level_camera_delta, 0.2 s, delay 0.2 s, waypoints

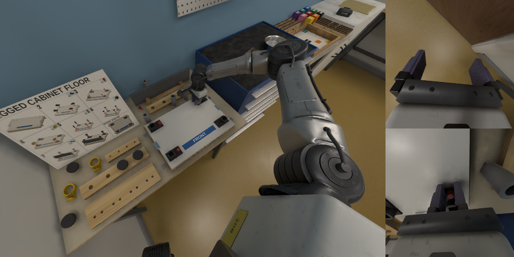R 20 582 492, -7 100 -5, -59 0 80, 21. L -163 1078 -398, -3 84 -54, -92 19 34, 94. Base. Head -51 62. Camera 1471, 0 88 47, 100 0 0

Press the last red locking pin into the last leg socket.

R510470520497537500500 L500500501500499501500 B500500500 E500500
